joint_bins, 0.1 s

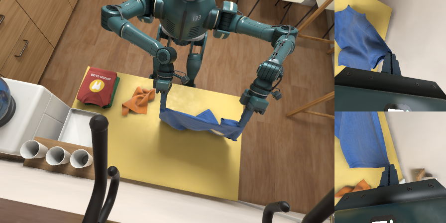R joints 118 15 -98 82 -101 70 -17, 604 -3 1054, 69 11 -72, 73 -8 68, 2. L joints 130 47 -109 76 96 -67 -58, 630 314 1123, 69 -6 -72, 72 7 69, 2. Torso joints 262. Base. Camera 886 29 1796, -33 -1 -94, -21 98 6

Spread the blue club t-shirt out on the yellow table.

129 129 128 130 128 128 129 8 129 129 128 130 127 128 130 4 128 129 129 128
